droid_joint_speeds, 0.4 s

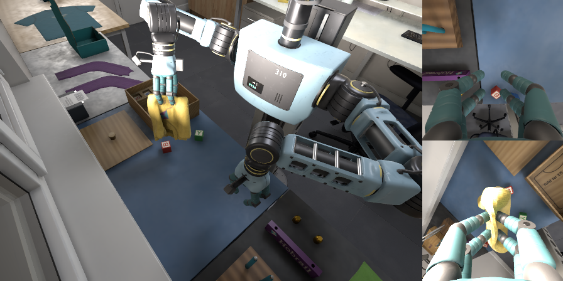R joints 117 68 -87 128 -72 88 24, 391 -186 265, 24 21 -95, -74 -59 -32, 1, tips 17 -9 131, 19 8 131, -19 9 132, -19 -8 131. L joints 98 51 -89 118 -83 94 -32, 411 163 156, 0 0 -100, -15 -99 0, 26, tips 19 21 131, 19 -21 131, -19 -21 131, -19 21 131. Torso joints 598. Base. Camera 690 259 716, -48 -41 -78, -69 73 4

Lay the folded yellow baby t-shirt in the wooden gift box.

[0.05, 0.39, 0.05, 0.09, -0.01, 0.31, 0.29, 1.00, 0.000, 0.000, 0.000, 0.000, 0.000, 0.000, 0.000, 0.000, 0.000, 0.000, 0.000, 0.000, 0.00, 0.00, 0.00, 0.00, 0.00, 0.00, 0.00, 0.77, 0.000, 0.000, 0.000, 0.000, 0.000, 0.000, 0.000, 0.000, 0.000, 0.000, 0.000, 0.000, 0.000, 0.000, 0.000, 0.000]
